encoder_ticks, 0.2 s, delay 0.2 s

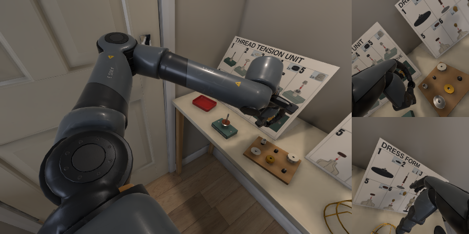R joints 95 67 -66 94 -108 95 -107, 593 -162 227, 0 0 -100, 88 -48 0, 96, tips 17 -13 122, 29 106 123, 6 107 125, -18 107 121. L joints 83 78 -80 125 65 -59 64, 576 136 105, -2 -1 -100, -98 21 2, 6, tips 17 -31 107, 25 -61 109, 6 -45 63, -14 -42 57. Torso joints 469. Camera 106 62 471, 49 55 -67, 75 -66 0
3129,2810,1298,3119,814,3133,834,96,17,-13,122,29,106,123,6,107,125,-18,107,121,2997,2930,1135,3473,2785,1372,2777,6,17,-31,107,25,-61,109,6,-45,63,-14,-42,57,469

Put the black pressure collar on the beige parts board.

3129,2810,1298,3120,814,3133,835,96,17,-13,122,29,106,124,6,107,125,-18,107,121,2978,2808,1104,3408,2721,1419,2767,0,19,-41,103,24,-51,104,6,-45,63,-13,-42,56,470
